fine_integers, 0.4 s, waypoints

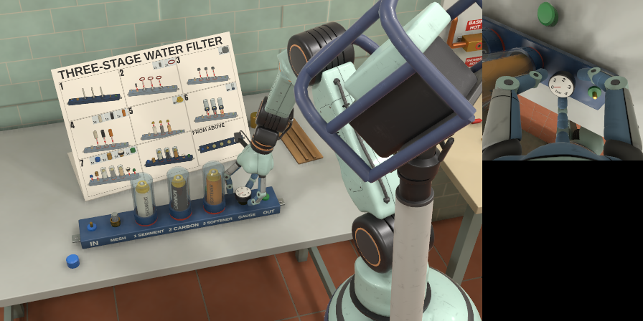R 367 -283 63, 25 15 -96, -89 -35 -28, 54, tips 0 -35 147, 30 17 146, -30 17 146. Base. Camera -3 930 1266, 22 -72 -65, -95 -30 1
36658,-28270,6265,-23723,16136,-1736,5388,0,-3483,14677,3042,1711,14591,-3043,1749,14647,0,0,0

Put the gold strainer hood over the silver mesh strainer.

37006,-30978,9901,-25061,16524,-909,3172,0,-2666,14491,2289,1308,14504,-2253,1268,14459,-3,-3,0
